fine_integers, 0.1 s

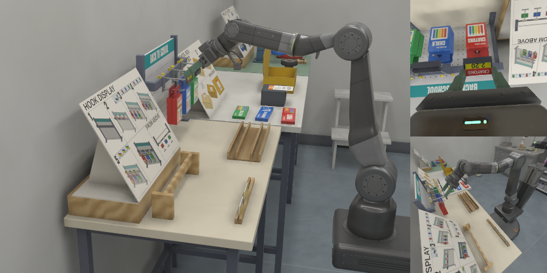R 698 -134 1096, 76 2 -65, -2 100 0, 60. Base. Camera 243 1537 1508, 22 -91 -35, -97 -24 1
69840,-13429,109614,-280,22727,114,5965,0,0,0

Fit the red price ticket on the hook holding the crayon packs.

69898,-13411,109590,-271,22717,110,7465,11,-1,2
